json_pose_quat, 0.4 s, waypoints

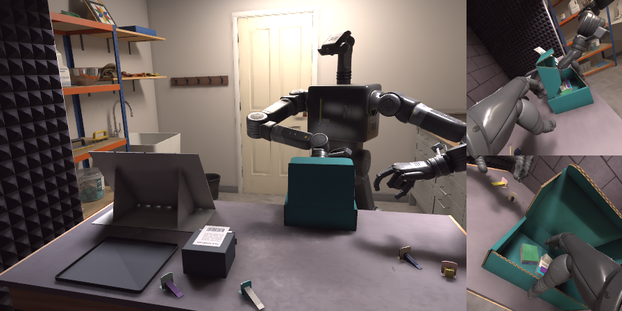R 428 149 964, 17 10 -98, 85 49 20, 96, tips 15 -13 123, 21 105 124, 4 106 125, -13 107 122, -28 105 102. L 404 355 1037, 10 -48 -87, -57 69 -45, 57, tips 15 -11 124, 24 -83 125, 7 -83 125, -10 -40 66, -21 -40 59. Base. Camera 1439 664 1414, -70 -67 -24, -68 73 -4
{"right": {"position": [0.428, 0.149, 0.964], "rotation": [0.051, 0.497, 0.862, 0.088], "gripper": 0.096, "thumb": [0.015, -0.013, 0.123], "index": [0.021, 0.105, 0.124], "middle": [0.004, 0.106, 0.125], "ring": [-0.013, 0.107, 0.122], "little": [-0.028, 0.105, 0.102]}, "left": {"position": [0.404, 0.355, 1.037], "rotation": [0.030, 0.300, -0.919, 0.253], "gripper": 0.057, "thumb": [0.015, -0.011, 0.124], "index": [0.024, -0.083, 0.125], "middle": [0.007, -0.083, 0.125], "ring": [-0.010, -0.040, 0.066], "little": [-0.021, -0.040, 0.059]}, "base": [0.000, 0.000, 0.000]}

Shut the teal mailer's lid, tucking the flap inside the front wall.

{"right": {"position": [0.446, 0.159, 0.964], "rotation": [0.051, 0.501, 0.859, 0.088], "thumb": [0.016, -0.011, 0.123], "index": [0.021, 0.106, 0.124], "ring": [-0.013, 0.107, 0.121], "little": [-0.028, 0.104, 0.102]}, "left": {"index": [0.025, -0.083, 0.125], "middle": [0.006, -0.082, 0.125]}}
